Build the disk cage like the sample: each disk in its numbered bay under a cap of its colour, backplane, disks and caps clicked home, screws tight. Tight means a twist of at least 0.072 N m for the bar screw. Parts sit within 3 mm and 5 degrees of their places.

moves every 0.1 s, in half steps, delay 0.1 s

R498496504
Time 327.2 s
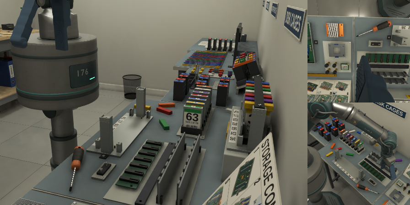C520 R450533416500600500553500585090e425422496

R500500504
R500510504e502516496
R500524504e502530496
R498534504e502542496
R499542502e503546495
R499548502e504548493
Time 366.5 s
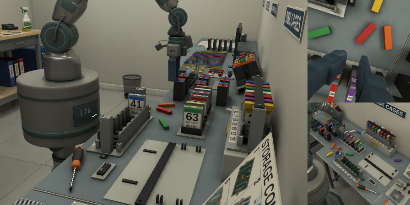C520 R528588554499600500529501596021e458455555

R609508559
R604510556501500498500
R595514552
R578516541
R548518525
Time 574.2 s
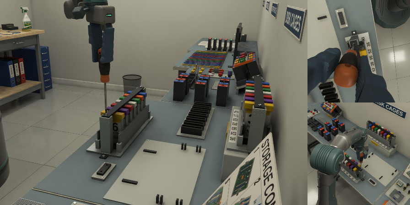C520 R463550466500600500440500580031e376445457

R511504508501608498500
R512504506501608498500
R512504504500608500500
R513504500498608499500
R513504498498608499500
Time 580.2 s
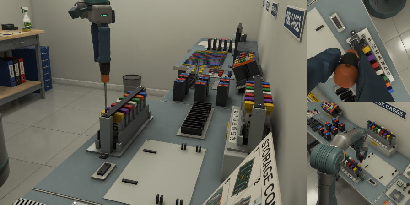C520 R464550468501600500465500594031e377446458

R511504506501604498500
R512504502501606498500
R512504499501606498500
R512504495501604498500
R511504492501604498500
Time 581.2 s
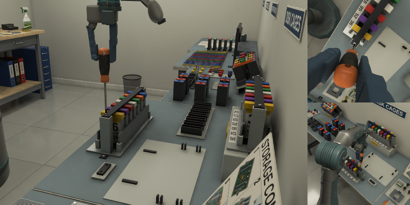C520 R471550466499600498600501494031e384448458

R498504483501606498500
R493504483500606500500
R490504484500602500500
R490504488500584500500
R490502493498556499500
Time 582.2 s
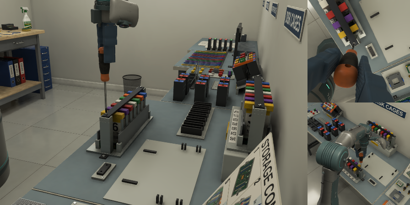C520 R471549462498600499555500416031e383448457

R499496515501394498500
R495496513501394498500
R493496514501394498500
R489496512501394498500
R485496510500394500500
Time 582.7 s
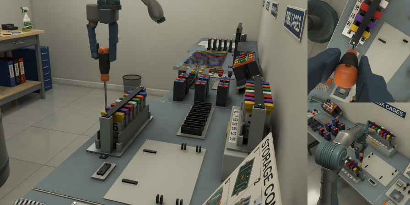C520 R471549467500600499600500501031e382448458

R484498510500394500500
R483498507500394500500
R481498501500394500500
R480496499500394500500
R481496497500394500500
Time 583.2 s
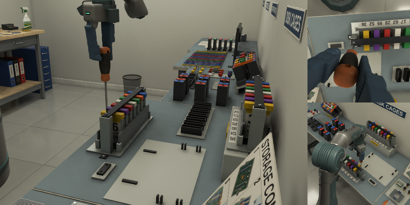C520 R467549469502600499552500585031e379446458

R482496495499394502500
R484498492499394502500
R486498488499394502500
R488496485500394500500
R490496484500394500500
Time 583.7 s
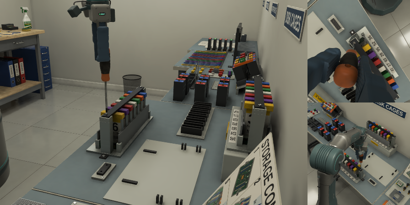C520 R464549467501600501456500590031e376445457

R493498483500392500500
R497498485497392501500
R499498484498394499500
R503496486498398499500
R503496486498416499500
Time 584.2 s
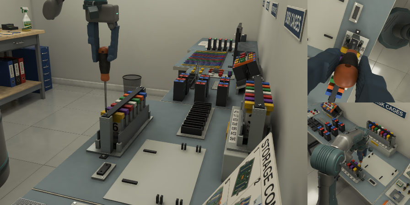C520 R463549463500600502401500510031e376445456

R502496492498440499500
R500498496500468500500
R498498499500488500500
hold
R496496500
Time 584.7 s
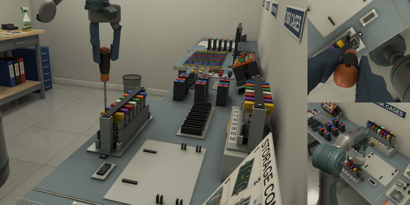C520 R464549461499600501407499463031e377446456

hold
hold
R497504501501522498500
R495508504501548498500
R491506509500574500500
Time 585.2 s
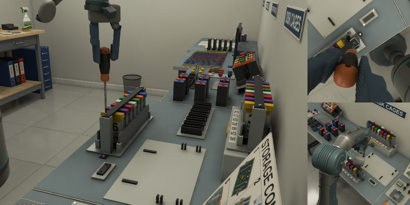C520 R464549461500600501405500469031e377446456

R491502513501594498500
R493502514501604498500
R495502513501608498500
R500502513501608498500
R502502513501606498500
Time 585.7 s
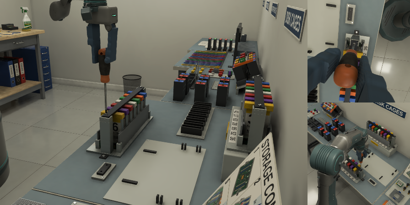C520 R463550465501600500415500552031e376445457

R505502512501606498500
R508502511501608498500
R510502507501608498500
R511502506499606497500
R512502502499606497500
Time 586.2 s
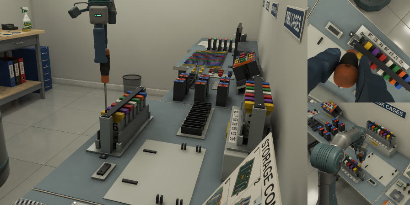C520 R465550468500600500499500600031e378446458

R512502499498606499500
R512502495500606500500
R511502492498608499500
R510502489498608499500
R506502488498606499500
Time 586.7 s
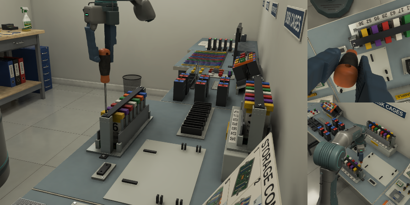C520 R469550468500600499584501554031e382447458

R506502485498606499500
R502502483500608500500
R500502482500608500500
R495502484499606502500
R492502485499606502500
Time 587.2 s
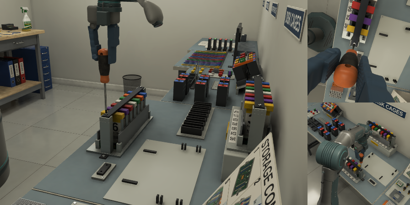C520 R471550464499600500591501458031e384448457

R490502485499604502500
R490502488499586502500
R492500494499556502500
R496494498500510500500
R498488504500464500500
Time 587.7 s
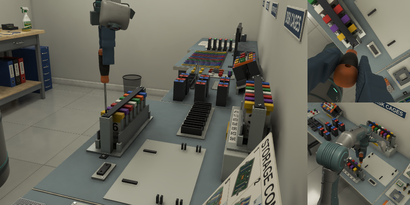C520 R470550461498600500531501405031e383448456

R502488510500426500500
R502492513500404500500
R502496514501396498500
R497496514501396498500
R493496514501396498500
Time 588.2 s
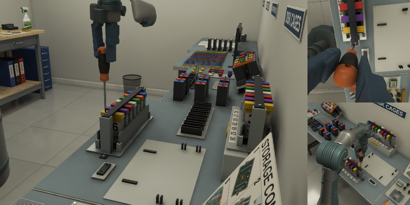C520 R471549464498600499584501445031e384448457

R493498514501394498500
R489498512500394500500
R485496510500394500500
R485496508500394500500
R483496507500394500500
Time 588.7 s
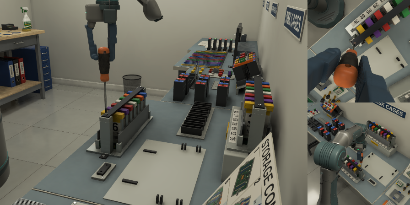C520 R470549468500600498591501541031e381447458

R482498504502394501500
R480496499502394501500
R480498494500394500500
R481498492500394500500
R484496492499394502500
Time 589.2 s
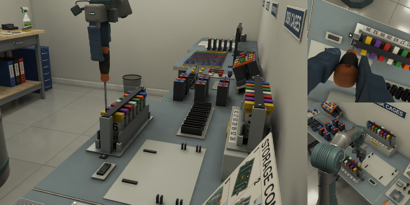C520 R465549468502600499514500599031e377446458

R486496488499392502500
R490498485500392500500
R492498485500394500500
R493496483498394499500
R497496485498394499500
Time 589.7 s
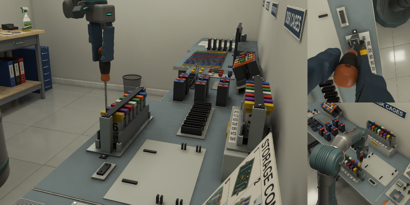C520 R463549465501600501423500564031e375445457

R499498484498394499500
R504498484498396499500
R504496488498416499500
R504496493498440499500
R499496497498468499500
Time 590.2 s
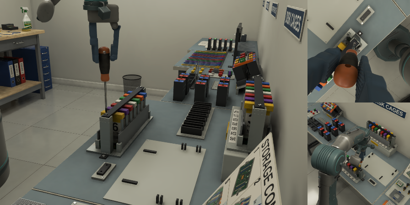C520 R464549462500600502403500476031e376445456

R496498498500488500500
hold
hold
R496502503501522498500
R495508506501548498500
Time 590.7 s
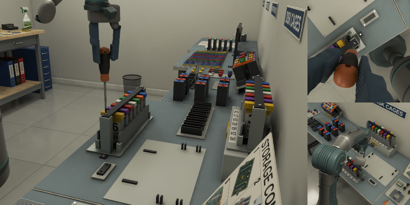C520 R464549461500600501408500462031e376445456

R491506509500576500500
R492504511500596500500
R495504513503606499500
R497504514503608499500
R500504513501608498500
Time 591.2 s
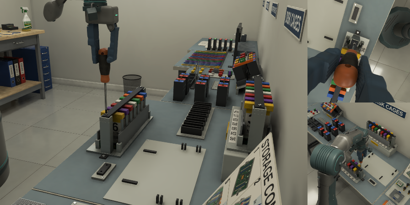C520 R463550464501600501406500533031e376445457

R502504514501606498500
R505504512501606498500
R508504511501608498500
R510504507501608498500
R511504506501608498500
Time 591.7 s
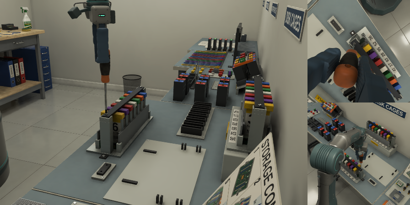C520 R464550468501600500478501598031e377446458

R512504504500608500500
R512504499500608500500
R511504497501608498500
R510504494501608498500
R509502491500606500500
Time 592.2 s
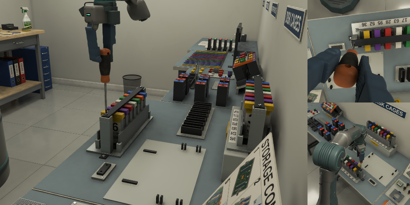C520 R469550469500600498571501570031e381447459

R508502489500606500500
R505502487498608499500
R503502486498608499500
R499502484500606500500
R496502482501606498500
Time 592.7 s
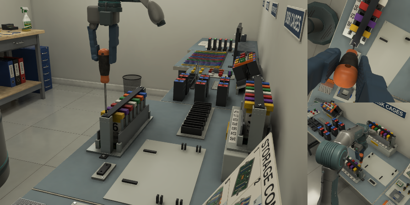C520 R471550466498600498597501476031e384448458

R493502483501608498500
R491502486500604500500
R492502489500586500500
R492500494500558500500
R496494498498510499500
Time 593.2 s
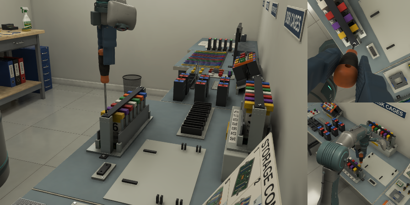C520 R470550462498600501538501408031e384448456

R500488504498464499500
R503488508500426500500
R502492513500404500500
R502496514501396498500
R499496515501396498500
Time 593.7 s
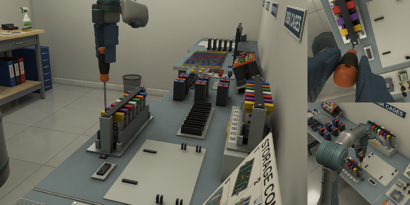C520 R471549463498600499571501429031e384448457

R494496515501394498500
R491498513501394498500
R487498511500394500500
R485496510502394501500
R485496508502394501500
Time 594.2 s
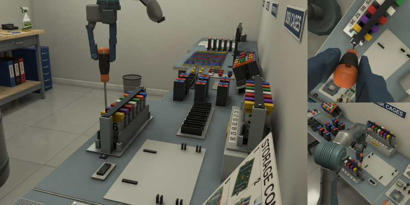C520 R470549467500600498598501521031e382448458

R484496505500394500500
R482498504500394500500
R481496501500394500500
R481496497500394500500
R481498492500394500500
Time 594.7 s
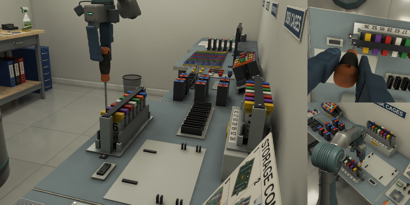C520 R467549469501600499534501594031e378446458

R483498489499394502500
R486496488499394502500
R489496487500392500500
R490498484500392500500
R493498483498394499500
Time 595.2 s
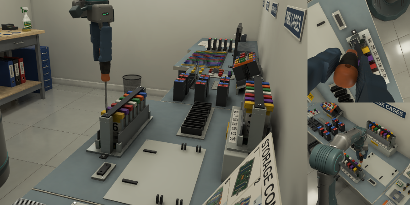C520 R463549466502600501438500579031e375445457

R498498483497394501500
R501496485497394501500
R503496486500398500500
R504496488500416500500
R502498492498438499500
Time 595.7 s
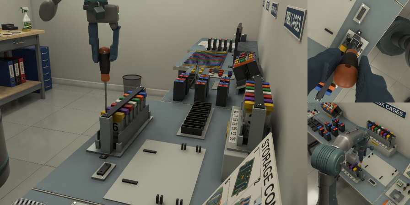C520 R464549462500600502400500491031e376445456

R500498496499468497500
R496496498499490497500
hold
R497496501500500500500
hold
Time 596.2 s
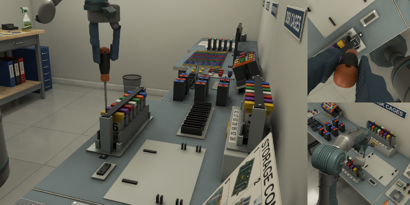C520 R464549461500600501407501463031e376445456

R496498503502508501500
R492498503500520500500
R491504504500534500500
R492510507501550498500
R493508510503574499500
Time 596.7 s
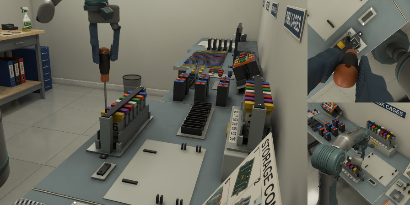C520 R464550462500600501403500477031e376445456

R494502512503594499500
R495502513503602499500
R498502512503604499500
R502502513503604499500
R504502513503604499500
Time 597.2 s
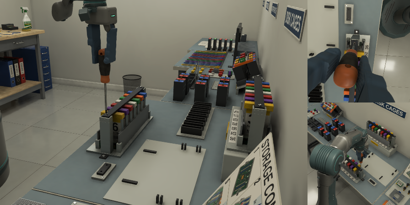C520 R463550465502600501419501558031e375445457

R507502513501606498500
R508504511501606498500
R510502507501604498500
R512502504502604496500
R512502502502604496500
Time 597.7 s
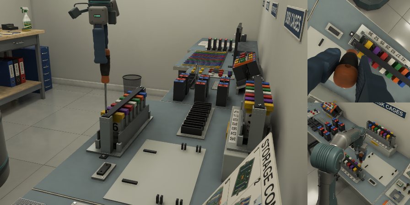C520 R465550469501600499504501600031e378446458

R513502498501604498500
R513502496501606498500
R513502493499606497500
R509502491499604497500
R506502488499604497500
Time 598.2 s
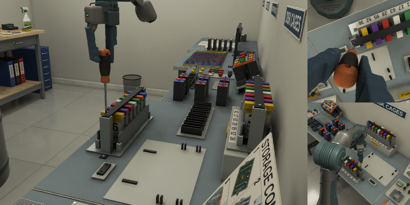C520 R470550468499600498586502551031e383448459

R506502485499606497500
R504502484501606498500
R499502484500604500500
R497502485498604499500
R492502485498604499500
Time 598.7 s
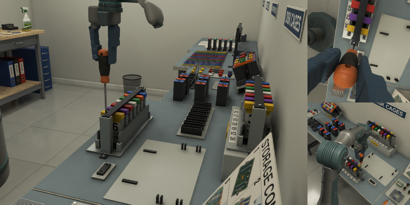C520 R471550465498600499590502456031e385449458

R490502484498602499500
R490502488500584500500
R493502492500556500500
R496496498498510499500
R500490504498464499500
